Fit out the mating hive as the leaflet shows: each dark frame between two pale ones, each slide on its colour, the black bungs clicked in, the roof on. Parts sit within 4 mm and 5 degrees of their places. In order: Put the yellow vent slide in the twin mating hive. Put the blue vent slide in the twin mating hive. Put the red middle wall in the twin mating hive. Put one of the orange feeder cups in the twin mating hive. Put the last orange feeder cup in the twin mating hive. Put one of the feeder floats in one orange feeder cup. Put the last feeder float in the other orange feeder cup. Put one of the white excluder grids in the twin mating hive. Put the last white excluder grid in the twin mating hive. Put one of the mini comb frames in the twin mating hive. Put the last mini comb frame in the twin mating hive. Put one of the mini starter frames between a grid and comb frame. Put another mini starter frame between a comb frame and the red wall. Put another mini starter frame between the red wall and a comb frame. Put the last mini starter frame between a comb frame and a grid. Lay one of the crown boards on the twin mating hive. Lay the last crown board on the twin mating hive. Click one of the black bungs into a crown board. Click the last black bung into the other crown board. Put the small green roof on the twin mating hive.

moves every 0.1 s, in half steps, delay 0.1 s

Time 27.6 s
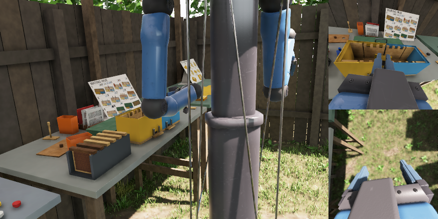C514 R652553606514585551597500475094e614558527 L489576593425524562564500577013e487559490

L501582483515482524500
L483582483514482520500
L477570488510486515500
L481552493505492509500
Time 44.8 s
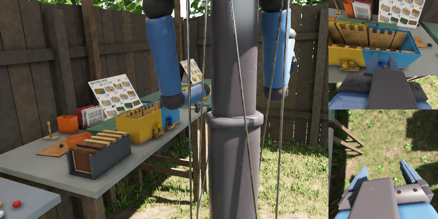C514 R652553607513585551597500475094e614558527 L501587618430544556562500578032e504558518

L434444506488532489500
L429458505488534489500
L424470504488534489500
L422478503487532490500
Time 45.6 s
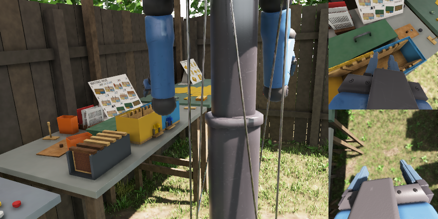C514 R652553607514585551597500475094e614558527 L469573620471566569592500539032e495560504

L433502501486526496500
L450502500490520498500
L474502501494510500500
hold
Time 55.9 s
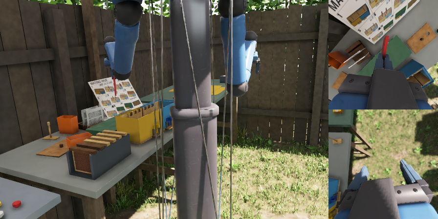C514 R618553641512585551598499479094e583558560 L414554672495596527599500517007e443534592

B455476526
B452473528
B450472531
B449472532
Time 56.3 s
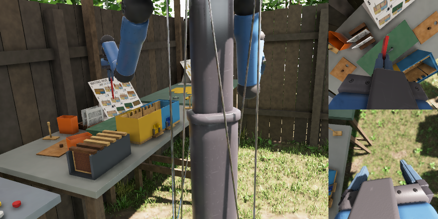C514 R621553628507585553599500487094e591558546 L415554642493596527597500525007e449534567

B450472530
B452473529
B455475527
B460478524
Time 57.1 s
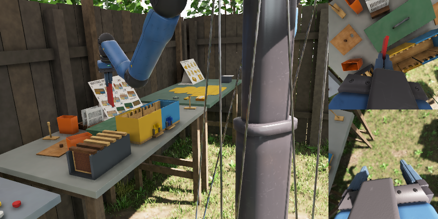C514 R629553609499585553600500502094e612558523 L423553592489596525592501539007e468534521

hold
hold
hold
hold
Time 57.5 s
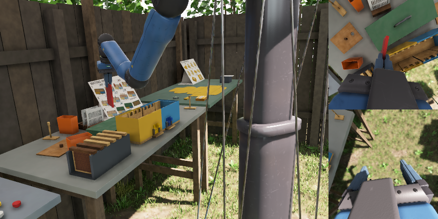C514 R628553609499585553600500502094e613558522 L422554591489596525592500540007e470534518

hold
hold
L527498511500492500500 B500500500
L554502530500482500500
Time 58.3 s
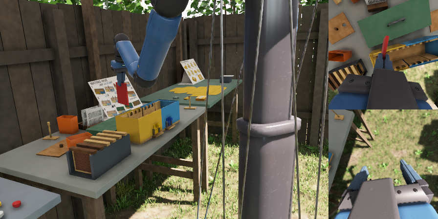C514 R628553609499585553600500502094e613558522 L440555601484596521581500558007e478535523

L591502546499468498500
L590504544500468497500
L587510544500470497500
L580516542499470498500
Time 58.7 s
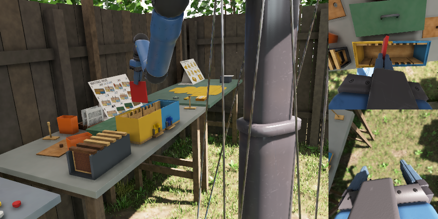C514 R628553609499585553600500502094e613558522 L460556610481597516565500576007e488532530

L559522529500476500500
L534528516502482499500
L514520504
hold
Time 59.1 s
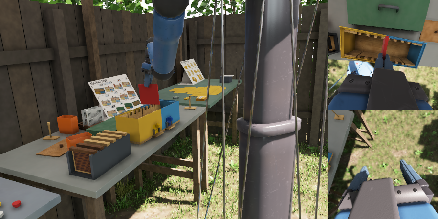C514 R628553609499585553600500502094e613558522 L472561616479597512551500586007e495530534

hold
hold
hold
hold
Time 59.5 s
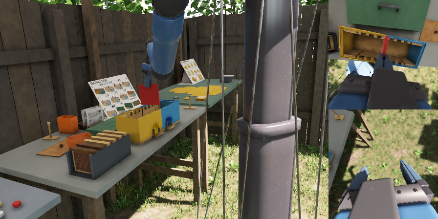C514 R628553609499585553600500502094e613558522 L471561616479597513551500586007e496530534

hold
hold
L499498498500498500500
hold
hold
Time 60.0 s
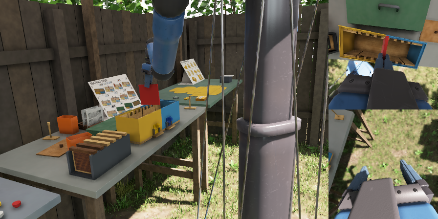C514 R628553609499585553600500502094e613558522 L472561616479597513551500586007e496530534

hold
L499500508
L498502513498500501500
L499510508
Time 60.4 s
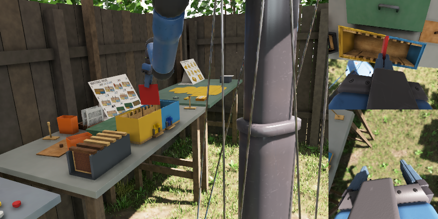C514 R628553609499585553600500502094e613558522 L471561617479597512550500586007e495529534

L500518503
L500518500
L497514500
L496512501
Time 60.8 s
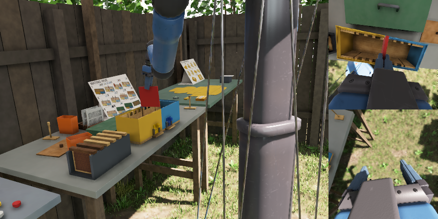C514 R628553609499585553600500502094e613558522 L471565618479597512550501586007e496529535

L494510502501500502500
L498510501503500503500
L503512497504500505500
L509518495505500509500
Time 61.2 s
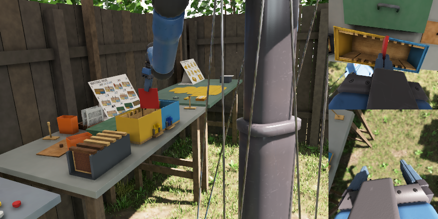C514 R628553609499585553600500502094e613558522 L471568618477597513550500586007e496529534

L509522495505500509500
L505516496
hold
hold
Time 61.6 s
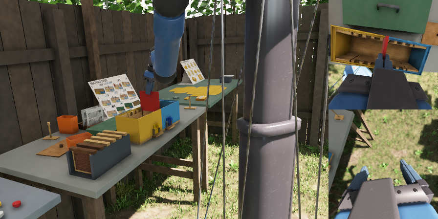C514 R628553609499585553600500502094e613558522 L472571617473595516550500586007e498533531

hold
L502522499
L502546499
L500558497
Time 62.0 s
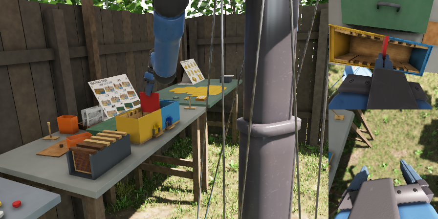C514 R628553609499585553600500502094e613558522 L472575617473595516550500586007e498533531

L500562500
L500564500
L500560497
L500548497
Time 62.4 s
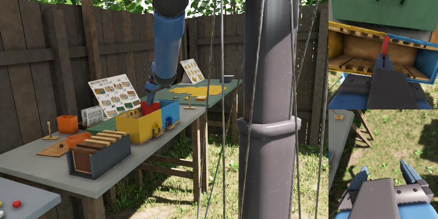C514 R628553609499585553600500502094e613558522 L472589617473595515550500586007e498535529

L500536500
L500524500
L502516499
L500510497
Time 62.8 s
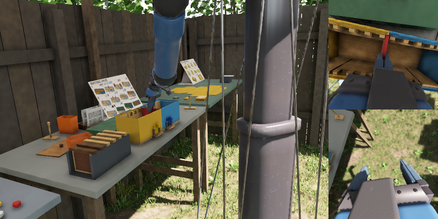C514 R628553609499585553600500502094e613558522 L472596617473595515550500586007e498535529

hold
hold
L500502497500500500513
hold
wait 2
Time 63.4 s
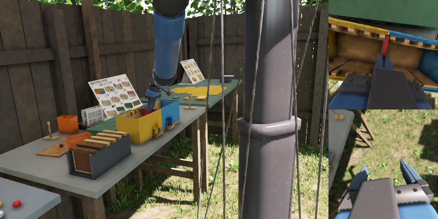C514 R628553609499585553600500502094e613558522 L472597617473595516551500586007e498535529

hold
hold
hold
hold
hold
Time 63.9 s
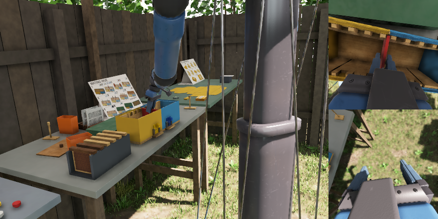C514 R628553609499585553600500502094e613558522 L472597617473595516551500586020e498535529

hold
L500496503
hold
hold
hold
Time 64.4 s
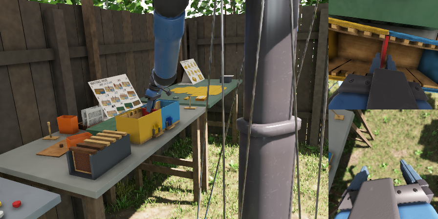C514 R628553609499585553600500502094e613558522 L472597617473595516550500586020e498535529

hold
L500480497
L499460498
L495452494
L486454486498498501510
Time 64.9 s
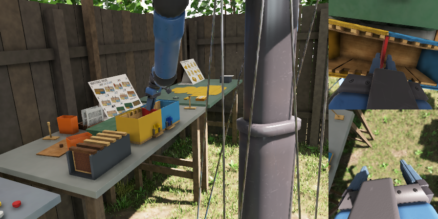C514 R628553609499585553600500502094e613558522 L472593617473595516551500586020e498535529

L463466466500486503500
L439476447501474504500
L425486433501468504500
L421490428501466504500
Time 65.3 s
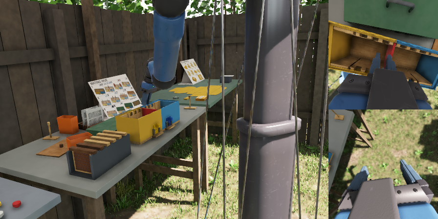C514 R628553609499585553600500502094e613558522 L464585610470594513542501591020e496539524

L418494425501466504500
L418496425500466506500
L420500427500466506500
L420500427500466506500
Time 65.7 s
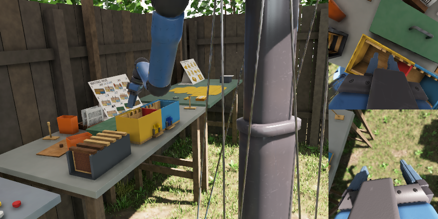C514 R628553609499585553600500502094e613558522 L446583594465593506517501599030e490544516

L420500424500466506500
L418500425500468506500
L420500427498468504500
L421500425497466505500
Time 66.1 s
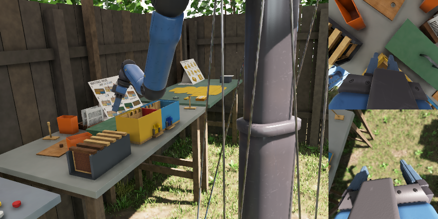C514 R628553609499585553600500502094e613558522 L428584578461592496491500600030e485546510

L421502425497466505500
L421504425497466505500
L421504425498466507500
L424508425497466505500
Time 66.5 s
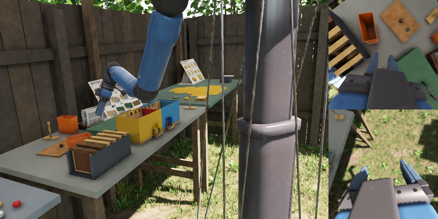C514 R628553609499585553600500502094e613558522 L410584562460590484466502594030e478546507

L425514427497466505500
L432518435498468504500
L450524453500478503500
L470528471498488501500
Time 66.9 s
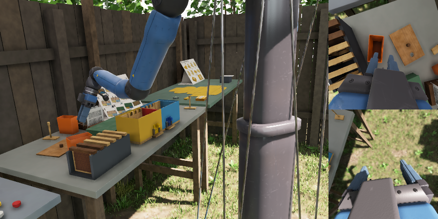C514 R628553609499585553600500502094e613558522 L393587546463589472443502582030e470543505

L488520486
hold
hold
L500498500
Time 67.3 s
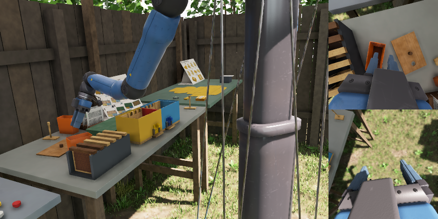C514 R628553609499585553600500502094e613558522 L389592543464588470439502579030e467542504

hold
hold
hold
L500520503
L500542506
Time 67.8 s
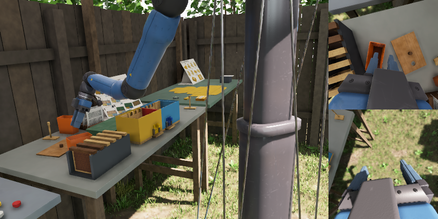C514 R628553609499585553600500502094e613558522 L389591543464588470439502579030e467542504

L498548504
L498544501
L500536500
L500524500
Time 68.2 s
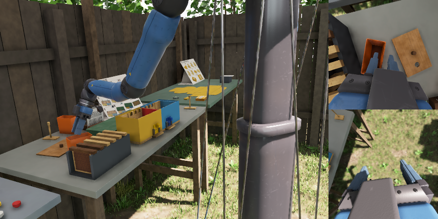C514 R628553609499585553600500502094e613558522 L389601543464588470439502579030e467541505

L500512500
hold
hold
L500498500500500500470
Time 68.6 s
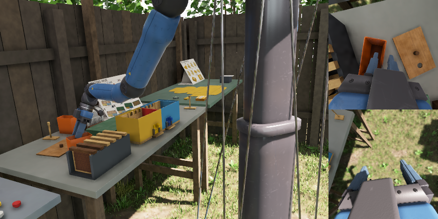C514 R628553609499585553600500502094e613558522 L389605543464588470439502579030e466541506

hold
hold
hold
hold
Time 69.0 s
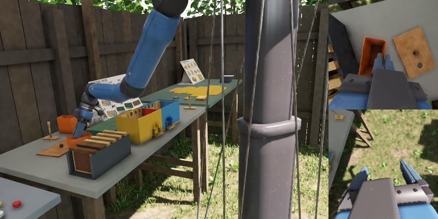C514 R628553609499585553600500502094e613558522 L389605543464588470439502579004e466541506

hold
hold
hold
L501476502
L501450502500502500500
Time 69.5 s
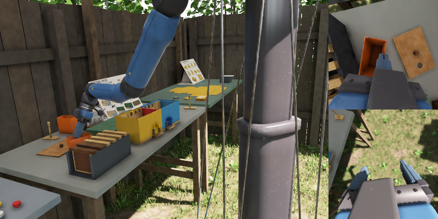C514 R628553609499585553600500502094e613558522 L389604543464588470439502579002e466541506

L504424505500508500500
L511406507500512500500
L520398514498516501500
L528402524497522500500
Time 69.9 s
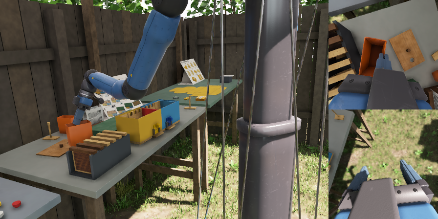C514 R628553609499585553600500502094e613558522 L390586545462588473444501583002e468543504

L542416535499528498500
L557430546500532500500
L567448551498534501500
L572462554500534500500
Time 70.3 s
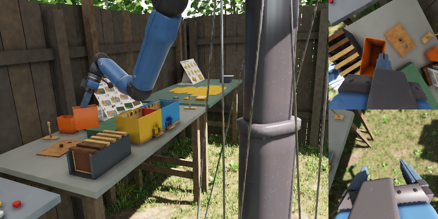C514 R628553609499585553600500502094e613558522 L401569553456588482464502593002e473544506

L576474556499536498500
L579482556499536498500
L581484555500536500500
L582488554500536500500
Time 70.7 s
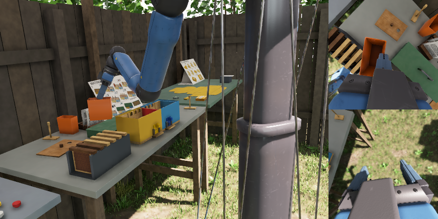C514 R628553609499585553600500502094e613558522 L418564565453588494491502600002e481547507

L582490554500536500500
L582492554500536500500
L584496552500536500500
L582500551499536498500
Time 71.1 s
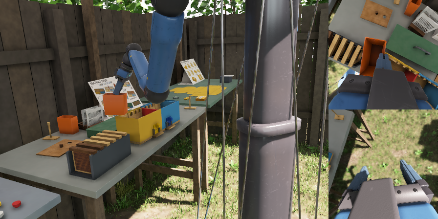C514 R628553609499585553600500502094e613558522 L437562577453588507519502598002e489548508

L576506546499536498500
L566514541502534499500
L544522528502528499500
L524526513500520500500
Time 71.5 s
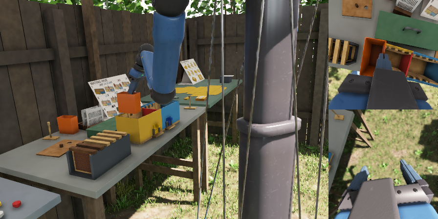C514 R628553609499585553600500502094e613558522 L453564587457588519544502590002e495550508

L510518505500510500500
hold
hold
hold
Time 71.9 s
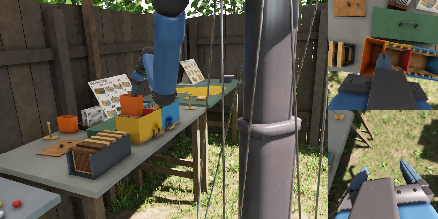C514 R628553609499585553600500502094e613558522 L454567588458588522550502587002e496551506

hold
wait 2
L498512501500502500500
L496524501499504498500
L497528500
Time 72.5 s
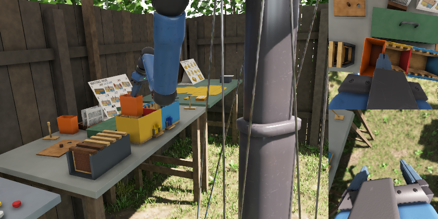C514 R628553609499585553600500502094e613558522 L454568588458588522550502587002e496551505

L500528500
L502538499
L502552499
L500562500
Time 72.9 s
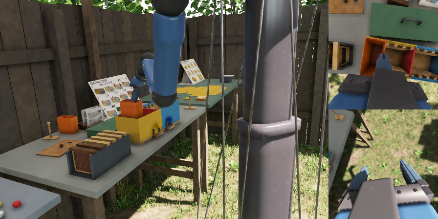C514 R628553609499585553600500502094e613558522 L454576588459589522551502586002e497552503

L499566498
L499566498
L502564499
L502548499
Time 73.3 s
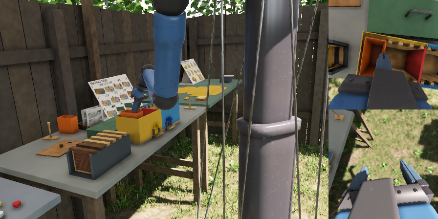C514 R628553609499585553600500502094e613558522 L454590588459589522551502586002e497554499

L500532500
L500522500
L502518499
hold
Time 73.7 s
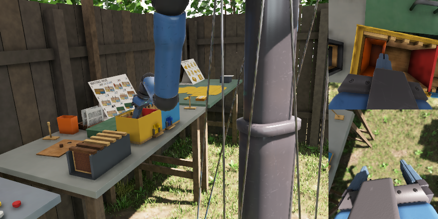C514 R628553609499585553600500502094e613558522 L454599588459589522551502586002e498554498

L502506499
hold
hold
L500488500
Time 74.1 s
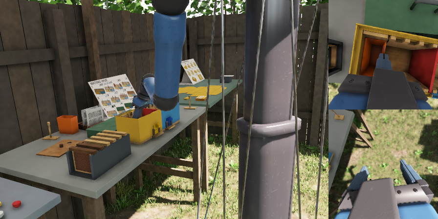C514 R628553609499585553600500502094e613558522 L454599588459589522551502586002e498554498

L500468500
L500454500
L500452497
L499452498
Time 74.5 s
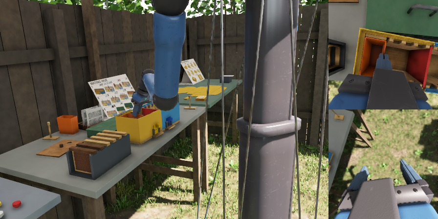C514 R628553609499585553600500502094e613558522 L454593588459589522551502586002e498554499

L500454500
L500454500
L500456500
L500456500
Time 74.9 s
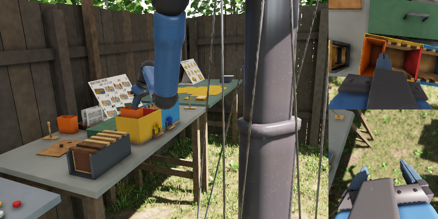C514 R628553609499585553600500502094e613558522 L454583588459589522551502586002e497553501

L500454500
L500454500
L500454500
L500456500
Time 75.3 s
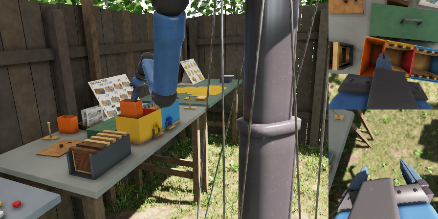C514 R628553609499585553600500502094e613558522 L454573588459589522551502586002e496552503

L502462499
L502478499
hold
L500498500
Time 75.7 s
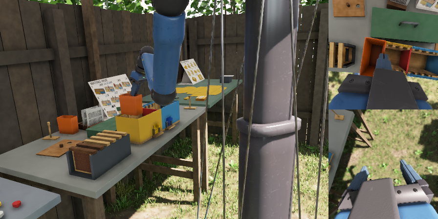C514 R628553609499585553600500502094e613558522 L454566588459589522551502586002e496550506

hold
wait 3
L502512499
L499524498
L499528498
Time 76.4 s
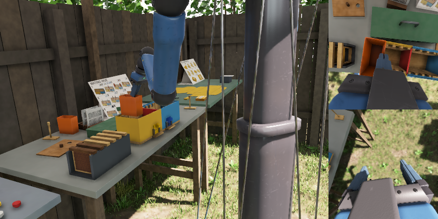C514 R628553609499585553600500502094e613558522 L454568588459589522551502586002e496551506

L500528497500498500500
L502538499
L500552500
L500562500
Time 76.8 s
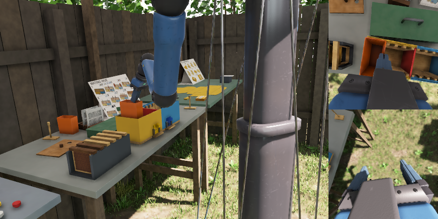C514 R628553609499585553600500502094e613558522 L454576588459589521550502586002e497552503

L500566500
L500566500
L502564499
L500552497
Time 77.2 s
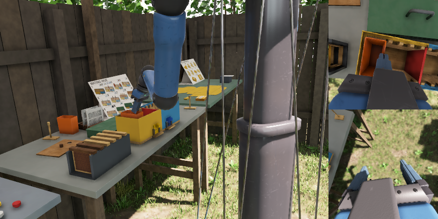C514 R628553609499585553600500502094e613558522 L454591588459589521550502586002e497553500

L502534499
L500522500
L500516500
L500508500
